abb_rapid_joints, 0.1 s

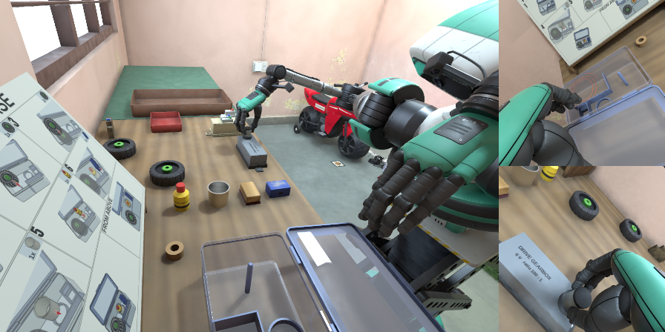R joints 125 124 -92 119 98 -68 -17, 382 -503 81, 2 1 -100, 98 18 3, 19, tips 16 30 124, 24 64 125, 7 64 125, -10 43 56, -22 42 51. L joints 130 52 -69 131 89 -103 77, 422 115 237, -1 0 -100, -100 0 1, 96, tips 15 12 123, 21 -106 124, 4 -106 125, -13 -107 122, -28 -104 102. Torso joints 113. Base. Camera 737 279 452, -37 -77 -52, -92 39 8
T_ROB_R: MoveAbsJ [125.3,124.4,-92.1,119.1,98.1,-68.3,-16.5], vmax, fine, tool0;
T_ROB_R: g_MoveTo 19.1;
T_ROB_R: Set_thumb [15.8,29.8,124.3];
T_ROB_R: Set_index [24.3,63.8,125.0];
T_ROB_R: Set_middle [6.6,64.0,124.9];
T_ROB_R: Set_ring [-9.7,42.6,56.0];
T_ROB_R: Set_little [-21.9,41.7,50.7];
T_ROB_L: MoveAbsJ [130.1,52.1,-69.4,130.9,89.1,-102.8,77.0], vmax, fine, tool0;
T_ROB_L: g_MoveTo 96.0;
T_ROB_L: Set_thumb [15.1,12.0,123.1];
T_ROB_L: Set_index [21.1,-105.7,124.2];
T_ROB_L: Set_middle [4.0,-106.3,125.3];
T_ROB_L: Set_ring [-12.5,-106.9,121.6];
T_ROB_L: Set_little [-28.1,-104.5,102.2];
Set_torso [112.9];
Set_base [0.0,0.0,0.0];

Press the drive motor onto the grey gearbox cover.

T_ROB_R: MoveAbsJ [124.8,124.6,-93.5,119.0,97.7,-66.7,-17.1], vmax, fine, tool0;
T_ROB_R: g_MoveTo 4.5;
T_ROB_R: Set_thumb [20.3,65.6,108.4];
T_ROB_R: Set_index [21.0,45.5,118.0];
T_ROB_R: Set_middle [5.5,46.5,117.0];
T_ROB_R: Set_ring [-9.8,42.8,55.8];
T_ROB_R: Set_little [-21.6,41.7,50.6];
T_ROB_L: MoveAbsJ [130.1,51.9,-69.5,130.7,89.0,-102.8,77.0], vmax, fine, tool0;
